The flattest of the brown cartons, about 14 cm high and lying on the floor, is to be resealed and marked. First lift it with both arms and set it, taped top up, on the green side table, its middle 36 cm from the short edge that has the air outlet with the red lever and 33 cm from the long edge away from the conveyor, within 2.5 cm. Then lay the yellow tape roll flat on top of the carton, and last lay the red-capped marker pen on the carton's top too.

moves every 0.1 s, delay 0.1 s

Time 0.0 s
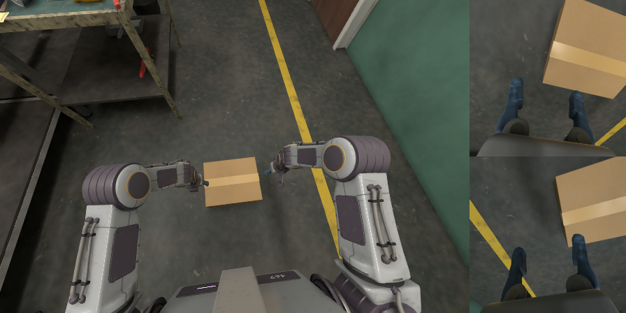C569 R552680302500600500401500488072e561569279 L460683288500600500599500512072e449572266

hold
B505500500
B517498500
B532497500
B546495500
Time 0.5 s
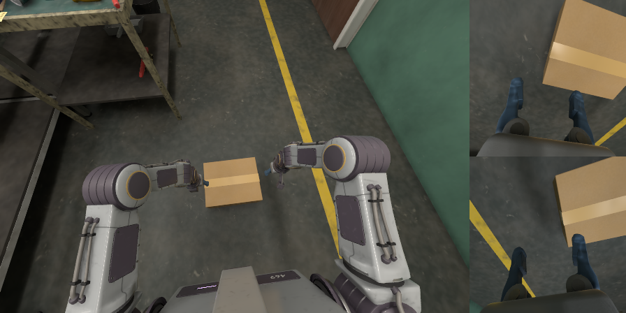C569 R552680301500600499401500488072e561568279 L460684287500600500599500512072e449572266

B555495500
B556494501
B551495501
B540496500
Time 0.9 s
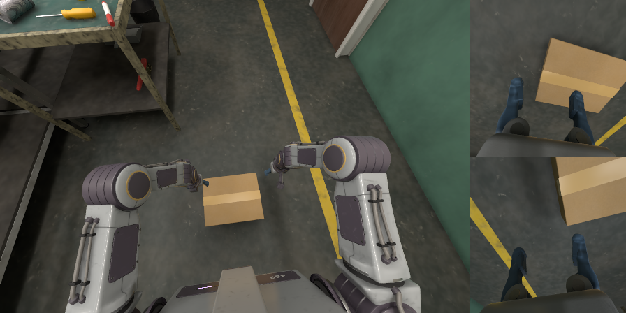C569 R552680303500600500401500488072e561569275 L460683289500600500599500512072e449572263

B525498500
hold
hold
hold
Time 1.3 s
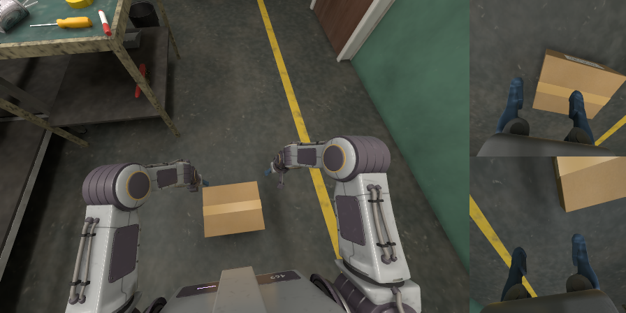C569 R552680303500600500401500488072e561569278 L460683289500600500599500512072e449572266

hold
hold
hold
hold
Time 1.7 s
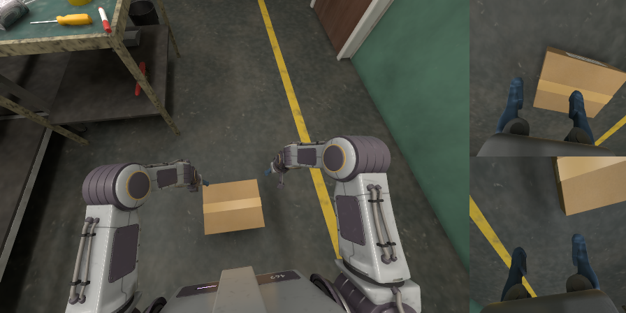C569 R552680302500600500401500488072e561569279 L460683288500600500599500512072e449572266

hold
hold
hold
hold
